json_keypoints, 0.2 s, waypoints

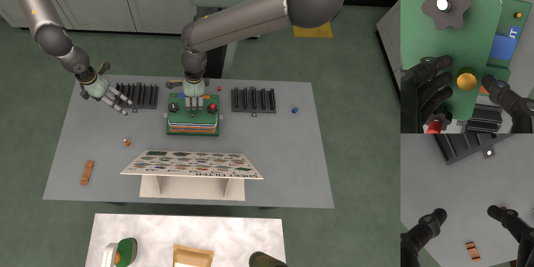R 358 -440 154, 1 0 -100, 33 95 0, 51, tips 0 -35 145, 23 102 129, 0 33 147, -23 102 130. L 338 -100 153, 1 -1 -100, -99 -10 -1, 36, tips 0 28 145, 23 -26 147, 0 -26 147, -23 -26 147. Base. Camera 777 -79 906, -37 1 -93, -3 100 3
{"right": {"points": [357.5, -440.5, 274.2, 346.7, -473.8, 154.1, 369.6, -407.0, 154.3], "thumb": [0.0, -35.1, 145.0], "index": [23.0, 102.5, 129.4], "middle": [0.0, 33.2, 146.6], "ring": [-23.0, 101.8, 130.0]}, "left": {"points": [337.2, -98.6, 273.1, 310.3, -102.6, 152.9, 366.1, -97.0, 153.3], "thumb": [0.0, 27.5, 145.2], "index": [23.0, -25.8, 147.0], "middle": [0.0, -26.3, 146.9], "ring": [-23.0, -25.7, 146.6]}, "base": [0.0, 0.0, 0.000]}

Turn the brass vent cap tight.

{"right": {"points": [357.5, -440.5, 274.1, 346.7, -473.8, 154.1, 369.6, -407.3, 154.2], "index": [23.0, 102.5, 129.5], "middle": [0.0, 33.4, 146.6], "ring": [-23.0, 103.7, 128.9]}, "left": {"points": [337.3, -100.2, 273.0, 314.7, -116.3, 152.9, 361.7, -85.7, 153.1], "thumb": [0.0, 27.8, 144.4], "index": [23.0, -25.5, 146.5], "middle": [0.0, -26.6, 146.8], "ring": [-23.0, -25.5, 146.2]}}
